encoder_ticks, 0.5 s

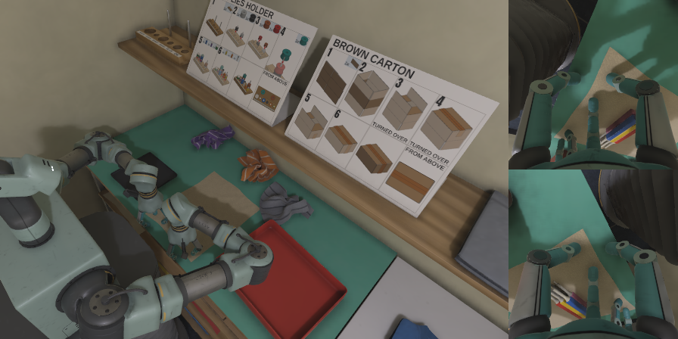R joints 76 19 -91 124 -141 113 128, 345 -33 20, 0 0 -100, -49 87 0, 43, tips 0 -30 147, 26 15 146, -25 15 146. L joints 65 39 -77 134 -151 125 107, 346 147 19, 0 0 -100, 51 86 0, 45, tips 0 31 147, 26 -15 147, -27 -15 147. Torso joints 293. Base. Camera 47 -579 1043, 53 46 -71, 70 -71 6
2914,2269,1013,3463,439,3339,3506,43,0,-30,147,26,15,146,-25,15,146,2788,2488,1166,3567,331,3473,3261,45,0,31,147,26,-15,147,-27,-15,147,293,0,0,2048

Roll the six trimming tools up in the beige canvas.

2910,2268,1009,3460,435,3336,3505,44,0,-30,147,26,15,146,-25,15,146,2784,2488,1164,3565,327,3469,3262,44,0,30,147,26,-15,147,-26,-15,146,293,0,0,2048
